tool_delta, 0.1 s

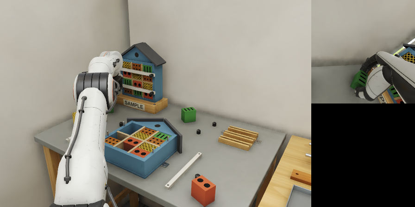R -244 509 1235, -3 99 12, -21 -12 97, 60, tips 21 25 177, 33 105 178, 9 106 178, -14 57 94, -30 56 84. Base. Camera 1384, -1 39 92, 100 2 0

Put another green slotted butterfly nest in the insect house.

R500500500500500500493t500504500i500495500m500496500r500500499l500500500 B500500500
